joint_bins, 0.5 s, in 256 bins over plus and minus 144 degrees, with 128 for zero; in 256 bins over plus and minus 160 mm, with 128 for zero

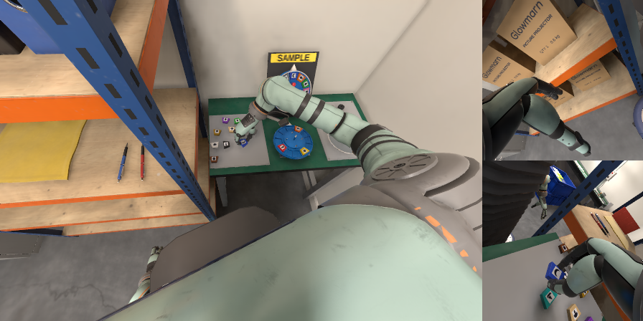R joints 27 50 -28 104 112 -90 -31, 401 -201 372, 0 0 -100, -4 100 0, 11, tips 13 22 104, 13 54 106, 6 37 55. L joints -29 16 -20 89 -19 -20 45, 177 243 81, -1 0 -100, -100 0 1, 81, tips 13 10 103, 18 -89 104, 3 -90 105. Torso joints 269. Base. Camera 102 -30 902, 39 -22 -89, -42 -91 4

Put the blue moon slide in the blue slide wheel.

113 134 140 136 110 144 150 0 128 128 128 128 128 128 128 129 127 128 128 128 128 128 128 128 255 128 128 128 128 128 128 128 128 128 128 128 128 128
